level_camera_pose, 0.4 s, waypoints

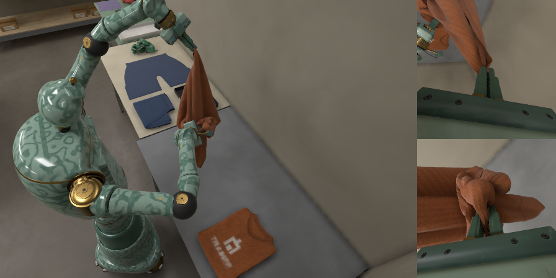R -8 924 791, 25 62 74, 36 65 -67, 11. L -40 547 893, 66 75 -2, 61 -52 59, 3. Base. Camera 2193, 3 78 63, 100 -4 0
R498731448525562574536565433011 L490637473566575498561448559003 B500500500

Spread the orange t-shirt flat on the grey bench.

R498731448526563573536564432006 L490636474567574498560447560001
